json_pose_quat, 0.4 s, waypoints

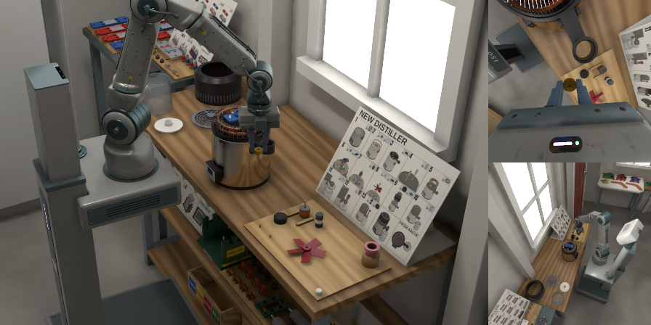R 383 -200 229, -1 -1 -100, 94 -35 0, 25. Base. Camera -460 -1819 1363, 37 75 -55, 90 -44 0
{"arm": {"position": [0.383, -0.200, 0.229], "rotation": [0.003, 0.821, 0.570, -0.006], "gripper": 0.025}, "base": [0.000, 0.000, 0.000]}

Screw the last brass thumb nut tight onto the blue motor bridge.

{"arm": {"position": [0.385, -0.119, 0.265], "rotation": [0.003, 0.627, 0.779, -0.005], "gripper": 0.012}}
